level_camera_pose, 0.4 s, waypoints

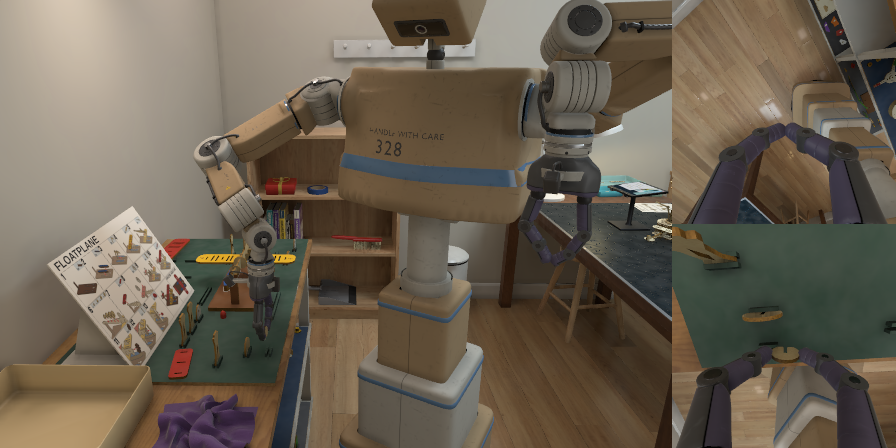R -172 606 1054, 0 100 0, 14 0 99, 26, tips 0 -20 146, 0 23 146. L 311 275 684, 0 100 0, -85 0 53, 0, tips 0 9 145, 0 -5 146. Base. Camera 667, 0 31 95, 100 1 0
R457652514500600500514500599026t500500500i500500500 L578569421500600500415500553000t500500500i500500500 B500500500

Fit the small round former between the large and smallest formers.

R447642536500600500555499583011t500510497i500485496 Lt500498499i500504498 B501500500
